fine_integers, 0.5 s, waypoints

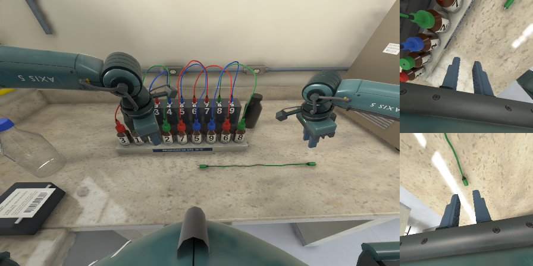R 428 -392 135, 3 -40 -92, 99 -8 6, 23. L 420 125 174, 24 -2 -97, -90 -37 -21, 23. Base. Camera 113 -3 459, 75 -2 -66, -3 -100 0
42830,-39160,13547,20704,18871,-3614,2335,42026,12535,17410,-24874,16850,-3116,2334,0,0,0

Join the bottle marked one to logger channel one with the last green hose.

42390,-43967,6799,19469,19130,-5040,2335,41959,-1263,7471,-20326,19077,3824,2334,-8,-2,-4
